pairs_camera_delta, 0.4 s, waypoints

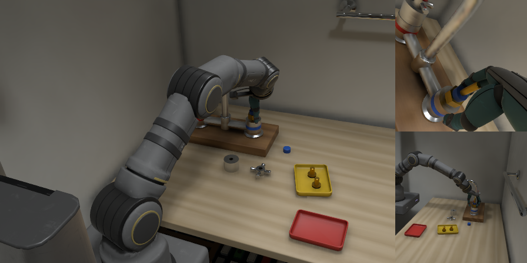R 170 -48 1271, 9 83 55, 3 -55 84, 39, tips 12 15 105, 17 71 106, 4 64 105. Base. Camera 763, -8 -84 -54

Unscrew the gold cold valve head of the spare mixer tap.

position x=-10 y=-7 z=+10 rotation rx=-0.4 ry=-0.2 rz=+0.0 grip=-4 thumb thumb_x=+0 thumb_y=+0 thumb_z=+0 index index_x=+1 index_y=-8 index_z=+0 middle middle_x=+0 middle_y=+0 middle_z=+0 | base forward=+0 left=+0 turn_left=+0.0
